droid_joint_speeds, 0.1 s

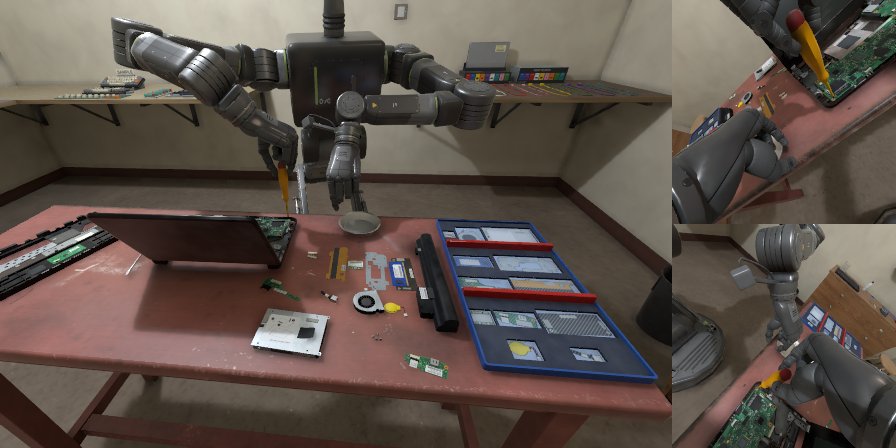R joints 124 53 -117 99 138 -61 -56, 464 -186 145, -12 1 -99, 4 100 1, 8, tips 15 29 125, 15 60 126, 7 45 63, -10 43 56, -22 41 51. L joints 88 15 -91 113 41 -83 80, 450 -63 43, 0 0 -100, -94 33 0, 9, tips 15 -30 125, 15 -64 126, 6 -43 75, -10 -40 66, -21 -39 60. Torso joints 177. Base. Camera 1098 -164 399, -83 12 -54, 16 99 -2

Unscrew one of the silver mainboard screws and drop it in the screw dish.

[0.71, 0.29, -0.71, 0.81, -1.08, 1.10, 2.25, 1.00, 0.000, 0.000, 0.000, 0.000, 0.000, 0.000, 0.000, 0.000, 0.000, 0.000, 0.000, 0.000, 0.000, 0.000, 0.000, 0.00, 0.00, 0.00, 0.00, 0.00, 0.00, 0.00, 0.90, 0.000, 0.000, 0.000, 0.000, 0.000, 0.000, 0.000, 0.000, 0.000, 0.000, 0.000, 0.000, 0.000, 0.000, 0.000, -0.001, 0.000, 0.000, 0.00]
